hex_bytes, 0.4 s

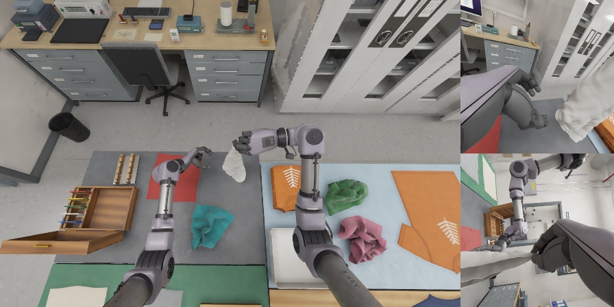R 28 563 293, -73 54 42, -67 -40 -63, 0, tips 14 43 122, 21 54 125, 5 52 124, -12 43 56, -28 40 51. L -100 783 321, 79 62 -2, -1 -1 -100, 52, tips 15 -13 124, 24 -80 125, 5 -81 126, -11 -40 66, -27 -38 60. Base. Camera 1772, 0 91 41, 100 0 0

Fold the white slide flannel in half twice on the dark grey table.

8048247D679E70558BFFF80080080080080080080080080080080080080080080080080080080080080074D800800800800800800800800800800800800800800800800800800
